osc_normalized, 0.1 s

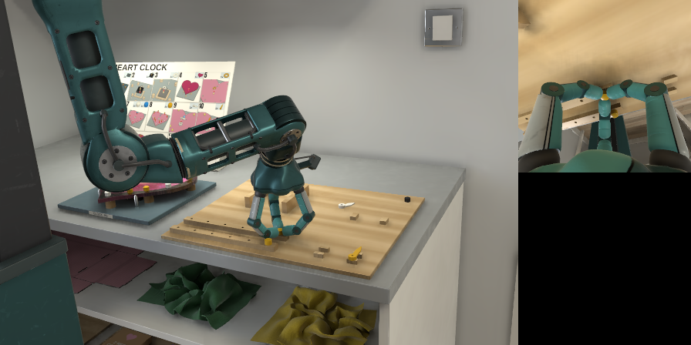R 370 -120 876, 0 0 -100, -73 -68 0, 9, tips 0 -12 136, 11 6 136, -12 7 136. Base. Camera -411 -641 1314, 77 55 -32, 56 -82 -7

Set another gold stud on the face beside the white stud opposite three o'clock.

[-0.001, 0.000, 0.015, 0.000, 0.000, 0.000, 1.00, 0.000, 0.000, 0.000, 0.000, 0.000, 0.000, 0.000, 0.000, 0.000, 0.000, 0.000, 0.000]
